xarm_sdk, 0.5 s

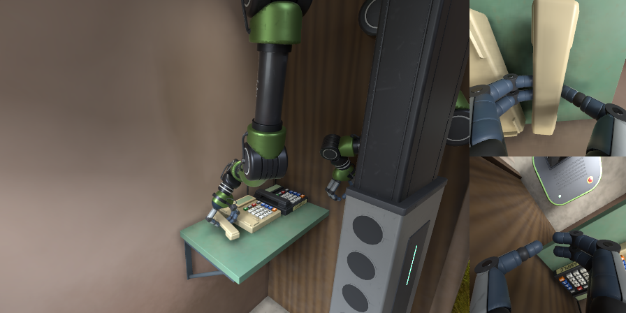R 153 -255 928, 0 0 -100, 36 93 0, 14, tips 0 -16 130, 12 15 130, -12 15 131. L 413 142 826, 0 0 -100, 9 100 0, 32, tips 0 24 128, 12 -25 130, -12 -25 130. Base. Camera -318 615 1392, 77 -56 -30, -59 -81 0
right.set_servo_cartesian([152.9, -254.8, 928.5, 179.9, 0.2, 158.7])
right.set_gripper_position(95)
right.move_thumb(0.0, -16.1, 129.7)
right.move_index(11.5, 15.2, 130.4)
right.move_middle(-11.5, 15.0, 130.6)
left.set_servo_cartesian([413.1, 142.0, 826.1, -179.9, 0.0, 174.8])
left.set_gripper_position(216)
left.move_thumb(0.0, 24.0, 127.9)
left.move_index(11.5, -25.1, 130.1)
left.move_middle(-11.5, -25.1, 130.3)
base.move(0.0, 0.0, 0.0)

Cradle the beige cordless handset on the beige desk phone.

right.set_servo_cartesian([152.8, -255.0, 928.4, 179.9, 0.2, 158.7])
right.set_gripper_position(96)
right.move_thumb(0.0, -16.5, 130.4)
right.move_index(11.5, 15.1, 130.5)
right.move_middle(-11.5, 15.3, 130.7)
left.set_servo_cartesian([424.6, 59.3, 869.9, -180.2, -0.1, 186.1])
left.set_gripper_position(117)
left.move_thumb(0.0, 10.5, 121.0)
left.move_index(11.5, -13.1, 125.7)
left.move_middle(-11.5, -13.3, 125.8)
base.move(0.1, 0.0, 0.0)
